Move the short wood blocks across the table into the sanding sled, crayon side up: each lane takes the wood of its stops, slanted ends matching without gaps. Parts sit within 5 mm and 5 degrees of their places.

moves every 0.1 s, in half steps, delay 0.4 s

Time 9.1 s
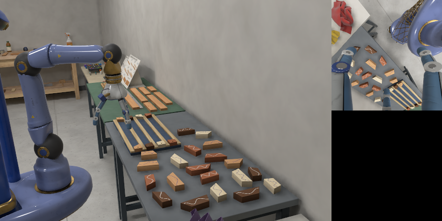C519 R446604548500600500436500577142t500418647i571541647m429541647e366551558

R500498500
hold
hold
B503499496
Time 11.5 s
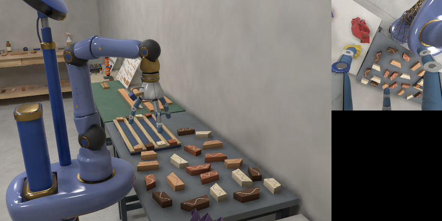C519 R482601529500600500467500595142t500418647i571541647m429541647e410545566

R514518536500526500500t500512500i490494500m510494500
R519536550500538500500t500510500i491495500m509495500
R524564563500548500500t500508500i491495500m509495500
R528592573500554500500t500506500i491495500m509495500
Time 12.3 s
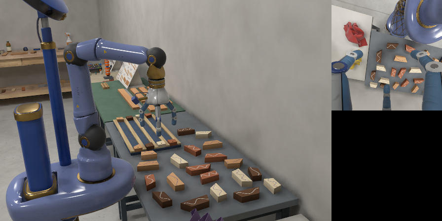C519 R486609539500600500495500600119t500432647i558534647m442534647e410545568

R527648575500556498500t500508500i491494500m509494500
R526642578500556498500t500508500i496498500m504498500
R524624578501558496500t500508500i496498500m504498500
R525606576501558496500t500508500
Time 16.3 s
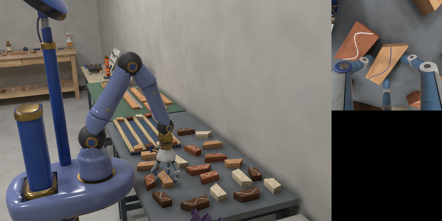C519 R490692591499600501592500539072t500456647i538522647m462522647e459556572

Rt500503501
Rt500503501
Rt500503501i498499501m502499501
Rt500503501i498498501m502498501
Rt500503501i498498501m502498501
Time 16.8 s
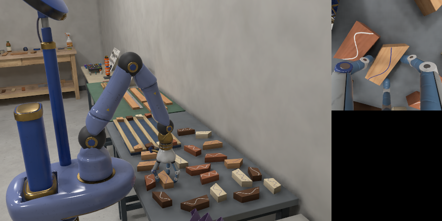C519 R490692591499600501592500539069t500458647i537521647m463521647e460557572

Rt500503501i498499501m502499501
Rt500504501i498499501m503499501
Ri498499501
Rt500504501i498498501m503498501
Rt500505500
Ri498497501m502497501
R500498500i497496500m502496500
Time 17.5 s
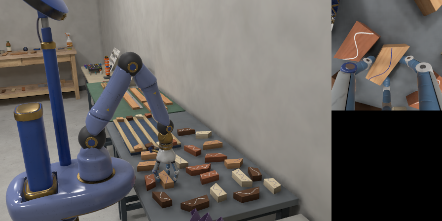C519 R490692591499600501592500539062t500461649i534520649m466519649e460556572

R500488500
R500476500i498497500
R500456500
R500442502
R494438509500492500500
R489444522500480500500
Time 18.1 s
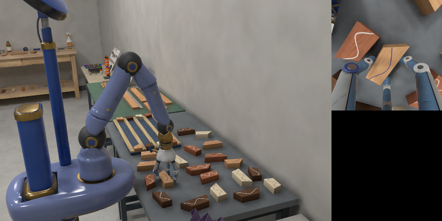C519 R490692591499600501592500539059t500462651i532519651m468519651e459556572

R479458542500462500500
R470472563500446500500
R462484579500432500500
R457488592500422500500
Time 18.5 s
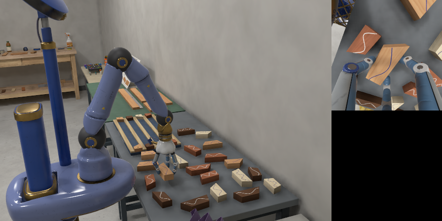C519 R490680592500600501591500541059t500462651i532519651m468519651e449551570

R454494596500418500500
R454498596500416500500
R453500593500416500500e527512525
R453500593500418500500e530516528
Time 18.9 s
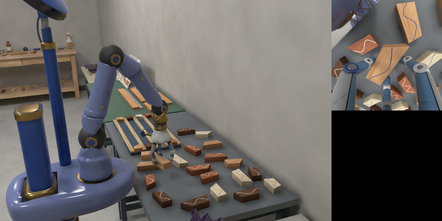C519 R484673604500600501569499572059t500462651i532519651m468519651e442549571

R455500594502418500500
R455502594501418502500
R454504596502418500500
R454506596500418500500
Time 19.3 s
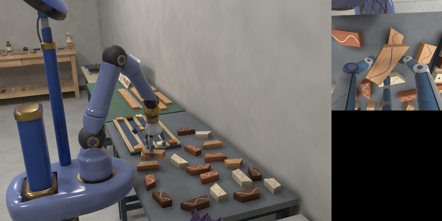C519 R474673625500600500514500599059t500462651i532519651m468519651e445550577

R455506594500418500500
R455508594502418500500
R453508593502418500500
R453508593500420500500
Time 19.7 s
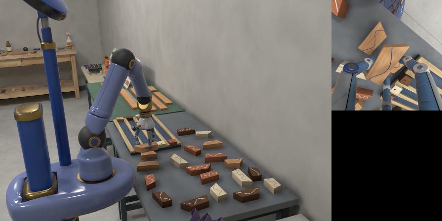C519 R464673645500600500454500589059t500462651i532519651m468519651e452555586

R455508594500418500500
R457506591502420500500
R460504579502430500500
R467502566502442499500
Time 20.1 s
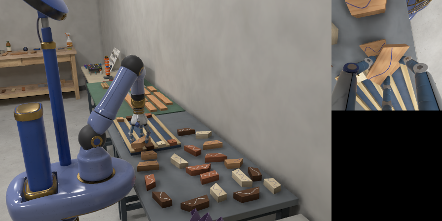C519 R454675665500600499411500546059t500462651i532519651m468519651e459565599

R476500548502458499500
R488502526502476500500
R495510511502490500500
R499518504
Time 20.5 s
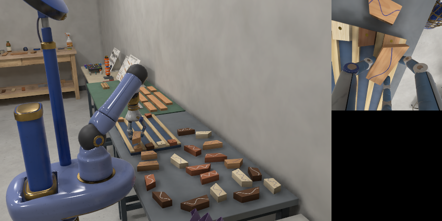C519 R445676684500600499401500489059t500462651i532519651m468519651e461577614

R500526500
R500526498500500500500
R500516498
hold
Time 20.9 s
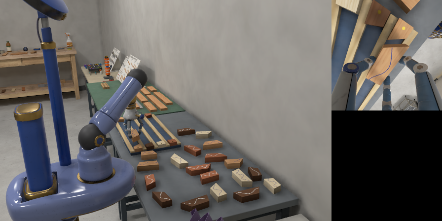C519 R441677692500600499405500468059t500462651i532519651m468519651e461582619

hold
hold
R500500490500498500500
R498504481
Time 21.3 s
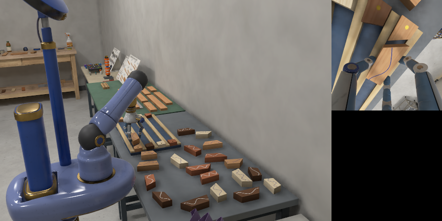C519 R441682692500600499405500468059t500462651i532519651m468519651e461584621

R499504485
R499506494
R500512500
R500516500
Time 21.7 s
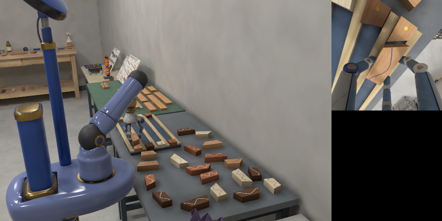C519 R441683690500600499406500467059t500462651i532519651m468519651e461584620

R501512496
R501508494
R501506494
R500506498
